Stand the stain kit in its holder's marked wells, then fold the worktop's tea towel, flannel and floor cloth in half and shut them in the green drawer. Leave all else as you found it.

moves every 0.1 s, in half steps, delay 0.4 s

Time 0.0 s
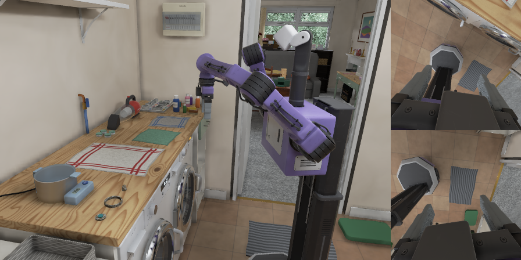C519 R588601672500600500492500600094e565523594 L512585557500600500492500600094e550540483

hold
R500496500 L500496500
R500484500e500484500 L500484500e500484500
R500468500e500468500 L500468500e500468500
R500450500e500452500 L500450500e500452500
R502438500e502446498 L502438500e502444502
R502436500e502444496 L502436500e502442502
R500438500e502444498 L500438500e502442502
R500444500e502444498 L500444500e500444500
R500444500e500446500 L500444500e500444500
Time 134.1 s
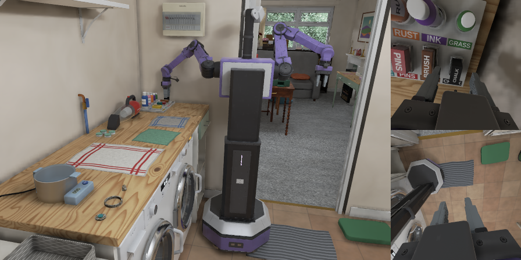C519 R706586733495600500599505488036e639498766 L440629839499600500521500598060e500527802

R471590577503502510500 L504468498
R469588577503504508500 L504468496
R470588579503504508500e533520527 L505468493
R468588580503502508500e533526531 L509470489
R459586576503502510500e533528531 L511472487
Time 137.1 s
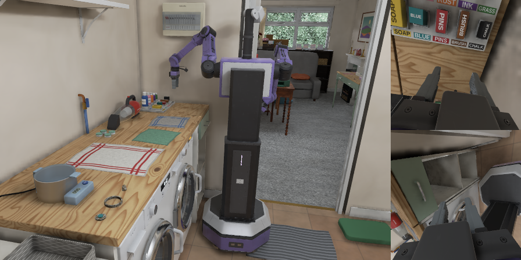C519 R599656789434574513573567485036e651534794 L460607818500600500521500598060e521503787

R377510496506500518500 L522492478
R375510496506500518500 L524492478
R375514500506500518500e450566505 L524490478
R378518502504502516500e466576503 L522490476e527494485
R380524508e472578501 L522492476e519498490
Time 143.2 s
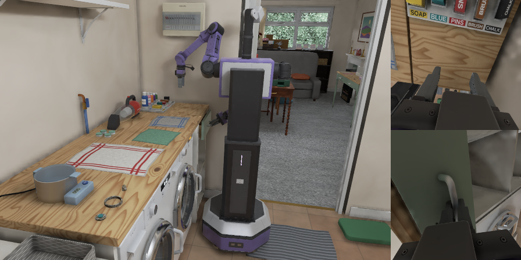C519 R532674791419557516556582489012e629578795 L472602805501600500521500598060e534497777

R557500488
R557500488
R555500489
R553500489
R553500489
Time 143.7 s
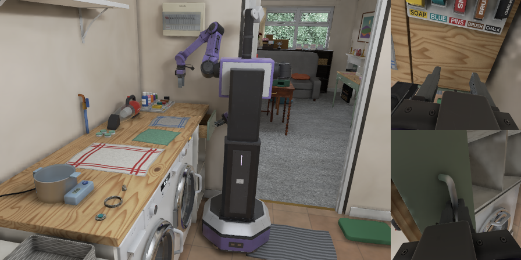C519 R542674789419557517556582489012e637577797 L472602805501600500521500598060e533497777

R555500489e546498499
R555500489
R555500489
R555500489
R555500489
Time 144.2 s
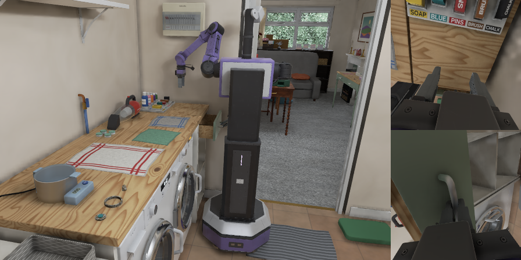C519 R553674787419557516556582489012e645576797 L472602805501600500521500598060e533497777

R555500489
R555500489
R553500489
R551500489
R547500489
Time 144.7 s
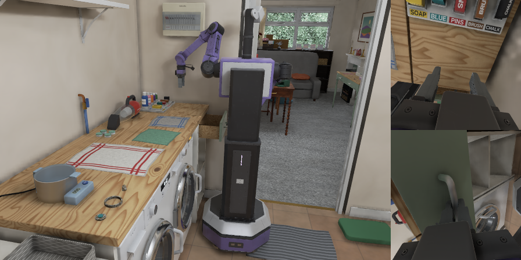C519 R565674784419557516556582489012e654575797 L472602805501600500521500598060e533497777

R541500492
R537500492
R531500493
R525500493
R520500496
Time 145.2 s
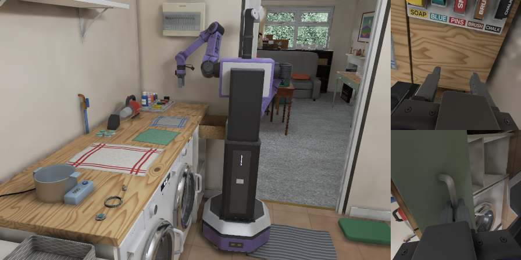C519 R575674782419557516556582489012e661573795 L472602805501600500521500598060e533497777

hold
hold
hold
hold
R506500499
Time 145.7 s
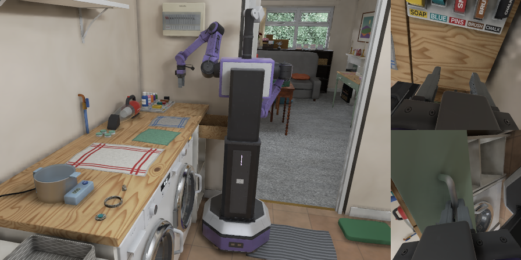C519 R580674781419557516556582489012e665572795 L472602805501600500521500598060e533497777

R510500497
R514500497
R516500496
R518500496
R518500496
R518500496
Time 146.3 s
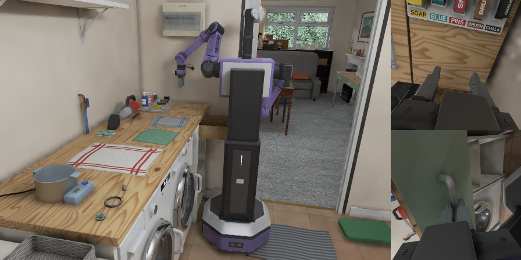C519 R581674781419557516556582489012e665572795 L472602805501600500521500598060e533497777

R516500496
R516500496
R516500496
R518500496
R518500496
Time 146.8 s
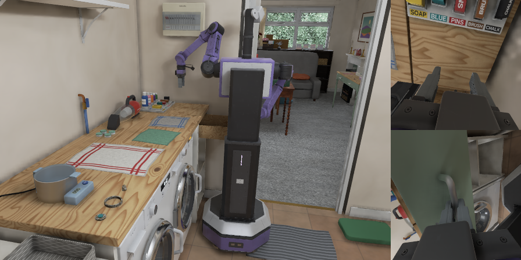C519 R584674780419557516556582489012e667571794 L472602805501600500521500598060e533497777

R518500496
R518500496
R518500496
R518500496
R518500496
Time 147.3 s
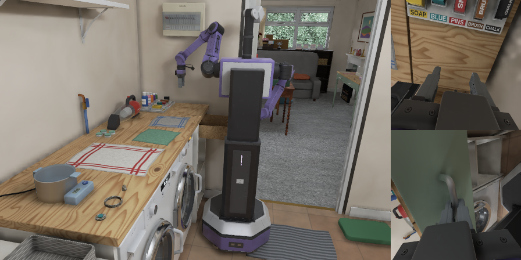C519 R587674780419557516556582489012e669571793 L472602805501600500521500598060e533497777

R518500496
R518500496
R516500496
R516500496
R516500496
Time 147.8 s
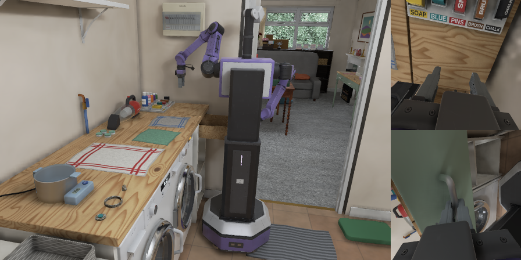C519 R591674779419557516556582489012e671570793 L472602805501600500521500598060e533497777

R518500496
R518500496
R518500496
R518500496
R518500496
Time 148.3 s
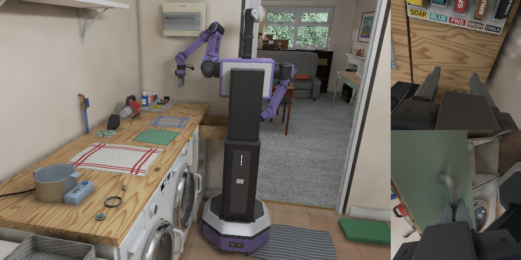C519 R593674778419557516556582489012e673570792 L472602805501600500521500598060e533497777

R518500496
R518500496
R518500496
R516500496
R516500496
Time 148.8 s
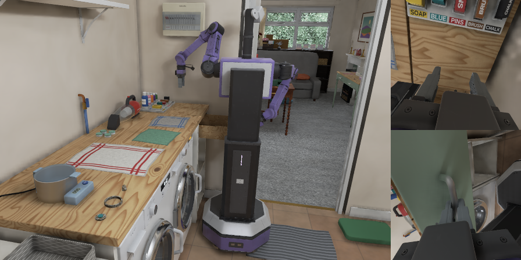C519 R596674778419557516556582489012e675569791 L472602805501600500521500598060e533497777

R518500496
R518500496
R518500496
R518500496
R518500496
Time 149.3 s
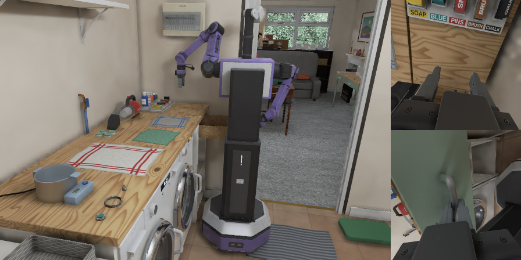C519 R600674777419557516556582489012e676568790 L472602805501600500521500598060e533497777

R518500496
R518500496
R518500496
R518500496
R518500496
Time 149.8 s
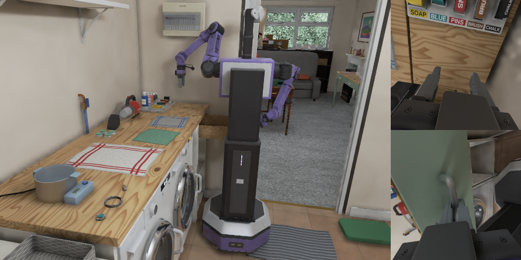C519 R602674776419557516556582489012e678568790 L472602805501600500521500598060e533497777

R516500496
R516500496
R518500496
R518500496
R518500496
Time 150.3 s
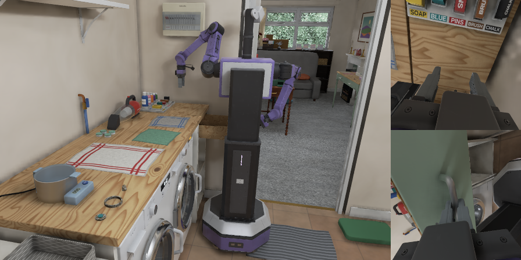C519 R606674776419557516556582489012e680567789 L472602805501600500521500598060e533497777

R518500496
R518500496
R518500496
R518500496
R518500496
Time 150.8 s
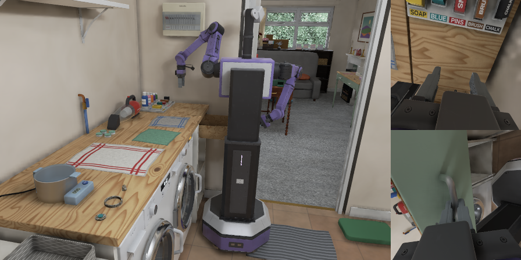C519 R609674775419557516556582489012e681566788 L472602805501600500521500598060e533497777

R518500496
R518500496
R518500496
R518500496
R522500494
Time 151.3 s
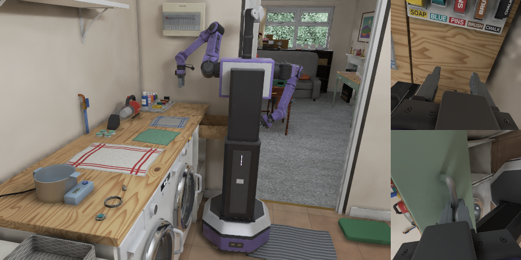C519 R612674774419557516556582489012e682566787 L472602805501600500521500598060e533497777

R502500500500500500500
hold
hold
hold
hold
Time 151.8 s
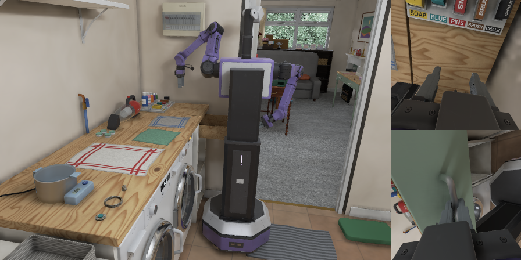C519 R612674774419557516556582489012e683566787 L471602805501600500521500598060e533497777

hold
R502500500500502500528
hold
hold
hold
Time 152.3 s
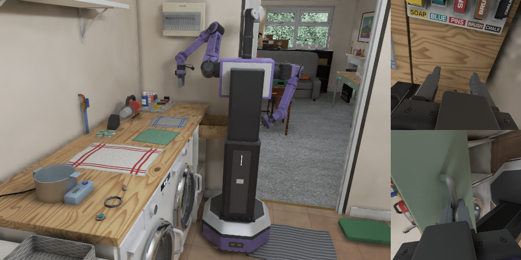C519 R612674774419557516556582489012e683566787 L472602805501600500521500598060e533497777

hold
hold
hold
hold
R500500498e517502488
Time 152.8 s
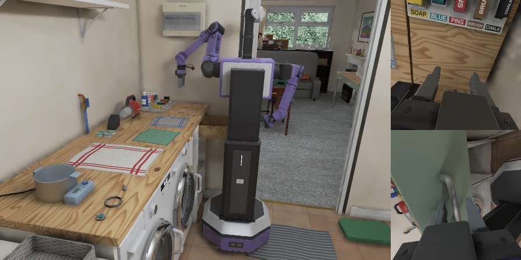C519 R613674774419557517555582489040e683566787 L472602805501600500521500598060e533497777

Re549510463
Re573514441
Re579522426
Re575520422
Re567522421
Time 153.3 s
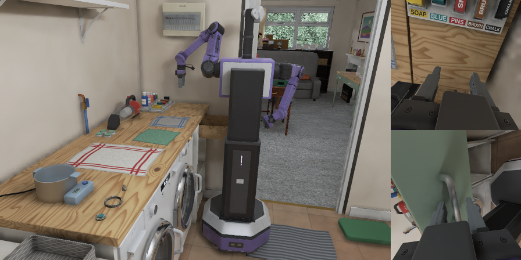C519 R612674774419557517556582488040e686566785 L472602805501600500521500598060e533497777

Re558524420
Re549526423
Re539524430
Re530522439
R504498500500500500526e525516445
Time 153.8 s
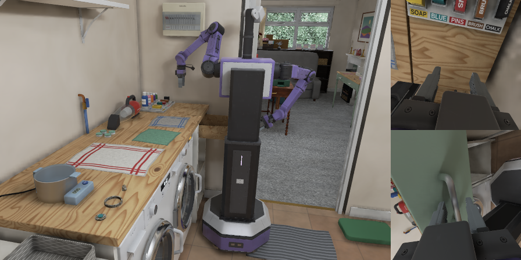C519 R612674774419557517555582489040e701571769 L472602805501600500521500598060e533497777

R518488498e524494455
R534476495500500498500
R554460495
R566450496500498498500
R564452502505490489500
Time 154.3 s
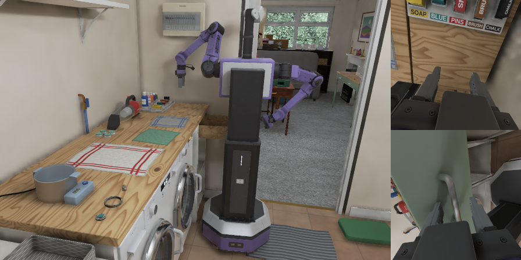C519 R614673774419557517556582488066e708575756 L472602805501600500521500598060e533497777

R555460511510482481500
R544468518516476474500
R537474527519474472500
R535476531521472470500
R535476533521472468500
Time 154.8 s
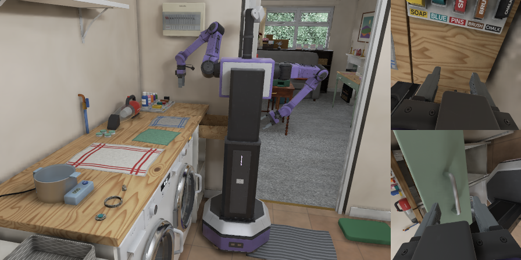C519 R625664774422561515560579493066e711560752 L472602805500600500521500598060e533497777

R535476533519472468500
R536476535519472468500
R534474535519472470500
R532474535519472470500
R529472533519470470500
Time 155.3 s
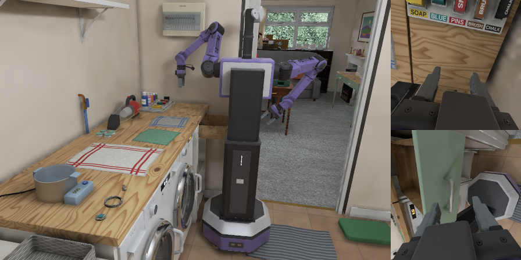C519 R634658780436576510576562519066e707544758 L472602805500600500521500598060e533497777

R525470530517468472500
R523470528514466475500
R518468524510464477500
R514468523508462477500
R512466523506460479500
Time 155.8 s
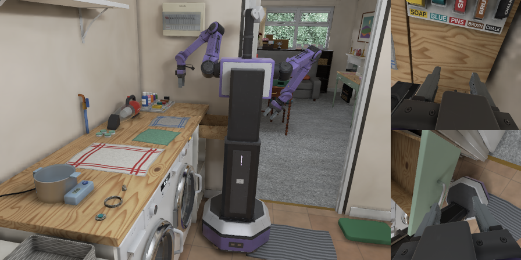C519 R640653787450586509581543541066e697529765 L472602805500600500521500598060e533497777

R512466521506460479500
R512466521506460479500
R512464521506460479500
R512464523506460479500
R512464523506460477500
